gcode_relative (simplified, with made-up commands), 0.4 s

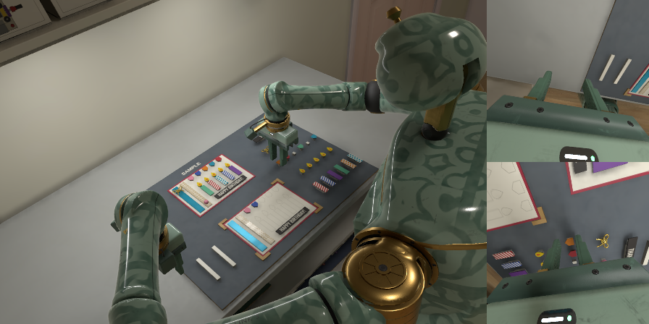R 493 -231 40, 0 0 -100, 96 -26 0, 28. L 493 270 110, 0 0 -100, -26 -96 0, 60. Base. Camera 35 591 893, 43 -60 -67, -85 -51 -8

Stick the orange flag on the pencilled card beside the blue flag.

T1 G91 G1 X-0.1 Y-2.9 Z-3.1
